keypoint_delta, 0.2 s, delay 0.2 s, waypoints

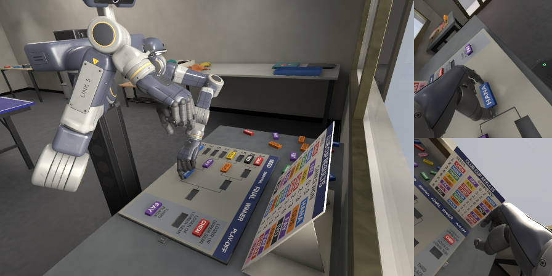R -82 211 484, 0 100 0, 97 0 -25, 17, tips 15 24 124, 15 69 125, 7 43 74, -10 40 66, -22 39 60. L -122 531 777, 0 100 0, 49 0 87, 42, tips 15 -8 125, 15 -85 126, 6 -44 68, -10 -41 60, -21 -40 55. Base. Camera 546, -3 44 90, 100 7 0

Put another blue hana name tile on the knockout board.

R500500501500500499500499499t500501499i502499500m500500500r500500500l500500500 L500496500501500504498500496t500501500i500498500m500501500r500500500l501500500 B500500500
